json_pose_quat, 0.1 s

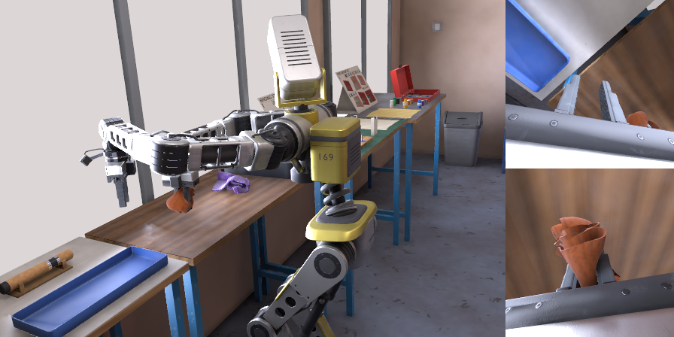R 410 151 49, 0 0 -100, -99 -17 0, 17. L 435 390 152, 0 1 -100, 53 -85 -1, 30. Base. Camera -530 1356 614, 46 -84 -29, -88 -47 -7
{"right": {"position": [0.410, 0.151, 0.049], "rotation": [0.003, -0.766, 0.643, -0.001], "gripper": 0.017}, "left": {"position": [0.435, 0.390, 0.152], "rotation": [0.003, -0.961, -0.277, 0.001], "gripper": 0.030}, "base": [0.000, 0.000, 0.000]}

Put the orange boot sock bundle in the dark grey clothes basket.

{"right": {"position": [0.413, 0.124, 0.086], "rotation": [0.002, -0.763, 0.647, 0.000], "gripper": 0.009}}
